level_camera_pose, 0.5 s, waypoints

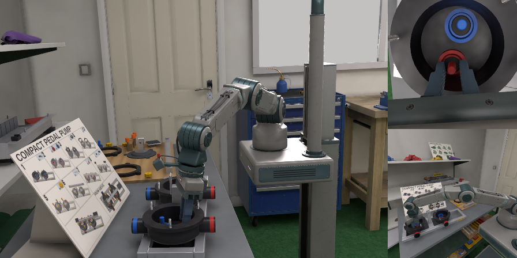R -43 469 997, -16 99 -4, -25 0 97, 21. Base. Camera 1399, -1 22 98, 100 4 0
R489617499484599496475500597021 B500500500

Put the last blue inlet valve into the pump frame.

R487597504482598496476500597021
